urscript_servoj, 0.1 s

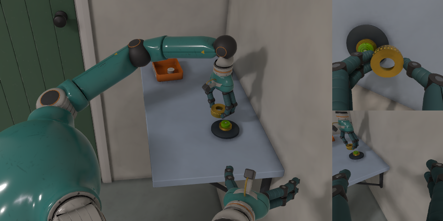R joints 33 75 55 121 -76 67 -100, 497 -328 190, 75 61 -25, 65 -75 12, 126, tips 0 -75 146, 12 74 147, -12 74 147. L joints 143 46 -80 62 -76 103 155, 631 92 65, 1 1 -100, -27 96 1, 45, tips 0 32 146, 12 -31 147, -12 -31 147. Torso joints 224. Base. Camera 87 -786 809, 30 75 -59, 93 -37 0
servoj([0.5844, 1.3128, 0.9682, 2.1155, -1.3281, 1.1641, -1.7374]) # right
rq_move(0) # right
set_thumb([0.000, -0.075, 0.146]) # right
set_index([0.012, 0.074, 0.147]) # right
set_middle([-0.012, 0.074, 0.147]) # right
servoj([2.4996, 0.8111, -1.3982, 1.0884, -1.3211, 1.7990, 2.6966]) # left
rq_move(163) # left
set_thumb([0.000, 0.032, 0.146]) # left
set_index([0.012, -0.031, 0.147]) # left
set_middle([-0.012, -0.031, 0.147]) # left
set_torso([0.224])
set_base([0.000, 0.000, 0.0000])

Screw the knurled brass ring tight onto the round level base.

servoj([0.5847, 1.3123, 0.9687, 2.1163, -1.3275, 1.1640, -1.7373]) # right
servoj([2.5128, 0.6650, -1.4114, 0.8665, -1.3505, 1.7974, 2.6160]) # left
rq_move(194) # left
set_thumb([0.000, 0.017, 0.142]) # left
set_index([0.012, -0.020, 0.145]) # left
set_middle([-0.012, -0.021, 0.145]) # left
